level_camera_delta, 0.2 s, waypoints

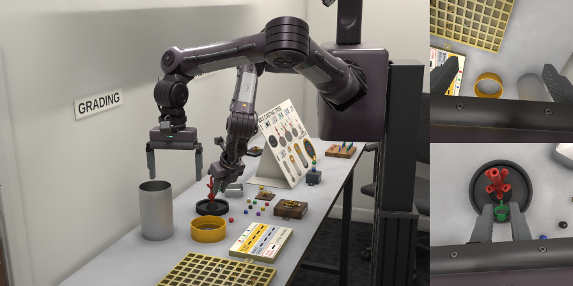R -1 608 1589, -28 87 41, 82 -1 57, 21. L -110 424 1216, 0 100 0, -98 1 20, 110. Base. Camera 696, -1 27 96, 100 2 0

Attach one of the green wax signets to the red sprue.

R498501500501501501499 L500500499 B500500500
